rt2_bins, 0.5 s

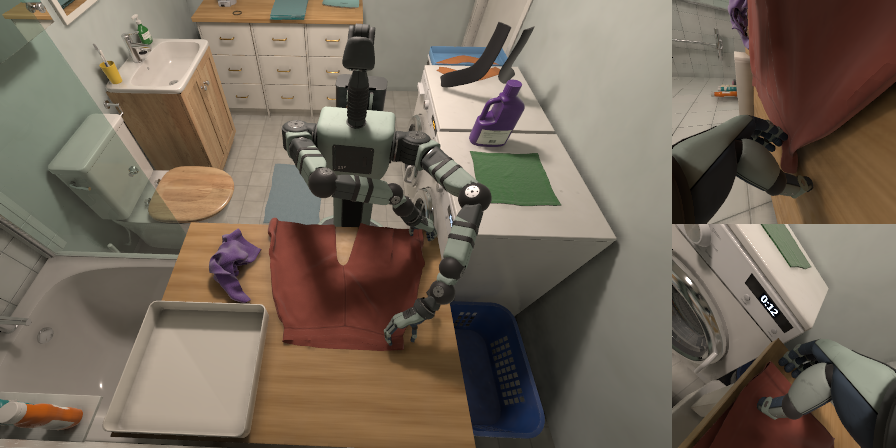R 272 284 833, 1 -1 -100, -11 99 -1, 49, tips 12 8 104, 17 70 105, 3 70 105, -11 70 102. L 670 221 834, 56 5 -82, -11 99 -1, 57, tips 12 -4 104, 17 -74 105, 3 -75 105, -10 -75 102. Base. Camera 973 63 1821, -58 -8 -81, -14 99 0

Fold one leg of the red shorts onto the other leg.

0 128 128 128 128 128 128 134 128 132 128 128 124 128 128 124 128 128 124 128 128 128 128 128 128 128 107 128 124 128 128 133 128 128 132 128 128 133 128 128 128 128
